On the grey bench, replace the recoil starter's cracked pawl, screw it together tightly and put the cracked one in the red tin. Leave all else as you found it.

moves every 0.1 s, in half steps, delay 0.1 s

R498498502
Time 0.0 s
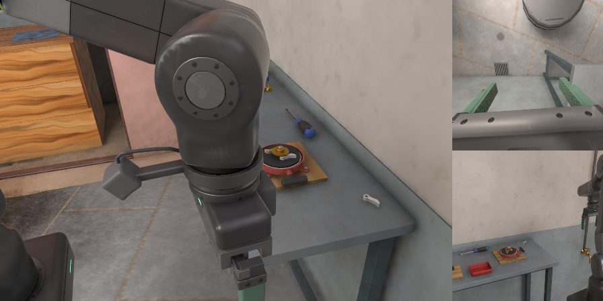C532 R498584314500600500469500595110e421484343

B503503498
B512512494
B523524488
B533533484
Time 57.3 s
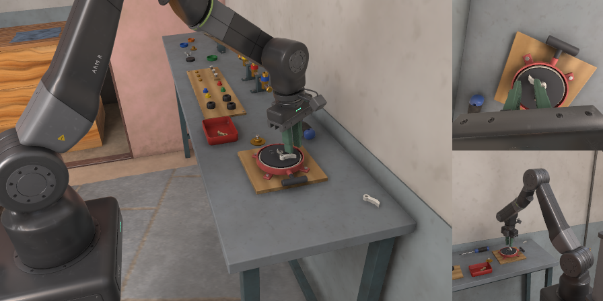C532 R537623436512599503425511435021e464502413

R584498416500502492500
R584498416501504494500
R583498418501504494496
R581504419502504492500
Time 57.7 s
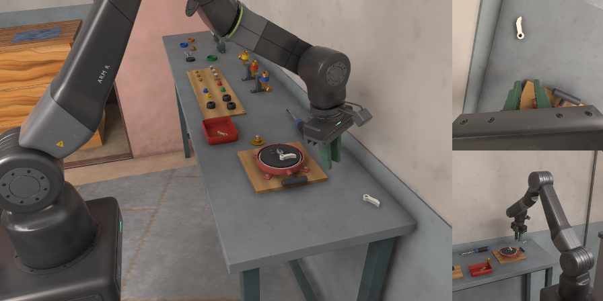C532 R559623415517598504424516437021e476508403

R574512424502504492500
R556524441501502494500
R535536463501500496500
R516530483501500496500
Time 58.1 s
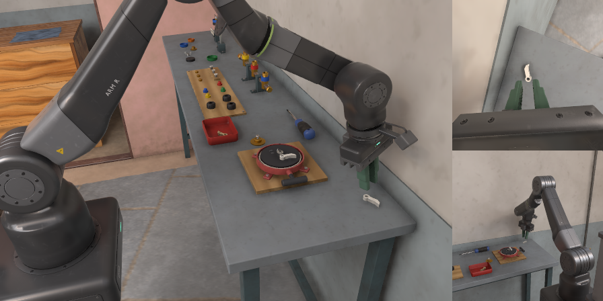C532 R571627402521598505424519438017e484513398

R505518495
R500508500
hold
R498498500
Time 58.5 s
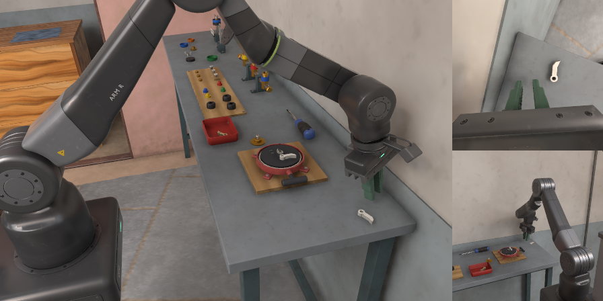C532 R573631401522597505424520438017e487516397

hold
R498496500500502500504
R495484497500502502500
R488476489499504506500
R481486467499514516500
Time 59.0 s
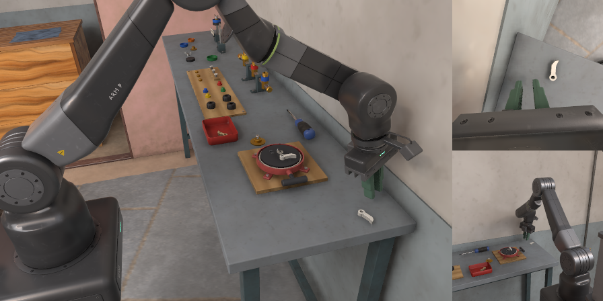C532 R572628400520598504422518440019e486515396

R475504447498522526500
R477512448496522528500
R482512459495518521500
R488510479497510512500
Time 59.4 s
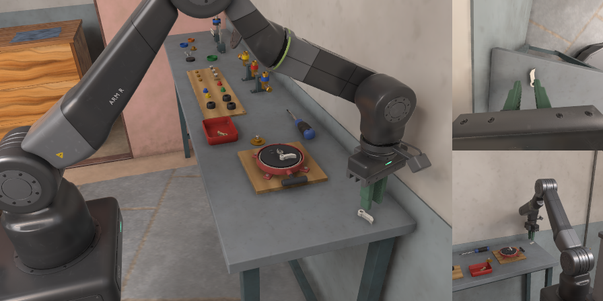C532 R568630390503600501413503451021e489518393

R493510492
hold
R498502500500500500500
hold
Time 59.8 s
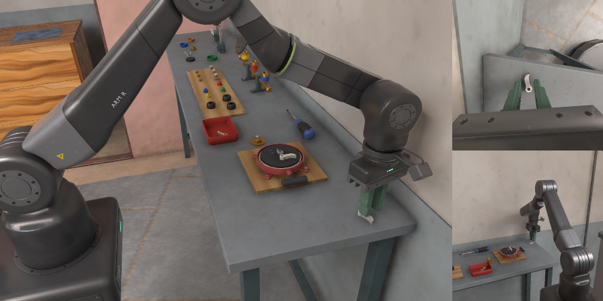C532 R567632389500600500411500454021e491520392

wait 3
R498498502
hold
R500498502
hold
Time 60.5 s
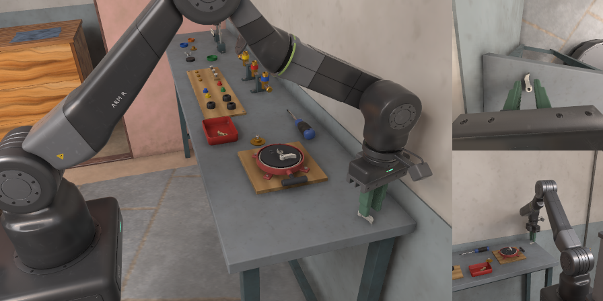C532 R567632389500600500411500454021e491520392

hold
hold
R498510500
R498520498
R500522498
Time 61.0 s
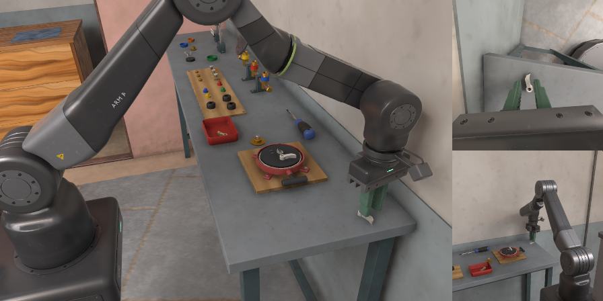C532 R567633389500600500411500454021e491520392

R500516500
hold
hold
R498498500500500500485
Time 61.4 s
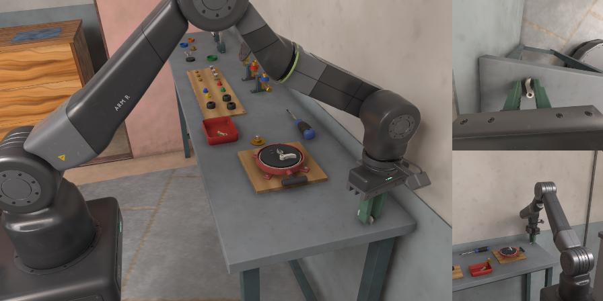C532 R568636389500600500411500454021e493522392

hold
hold
hold
hold
hold
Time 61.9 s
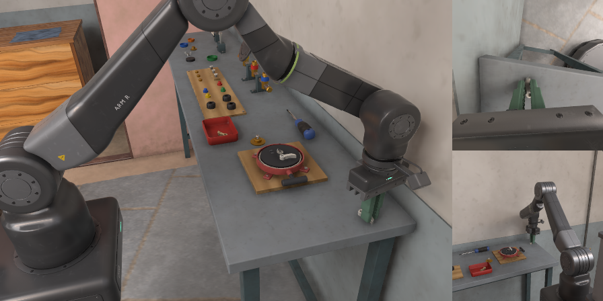C532 R568636389500600500411500454009e493522392

hold
R498498500500500500497
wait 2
R498482502500506500500
R496460501500514500500
R492438507500534500500
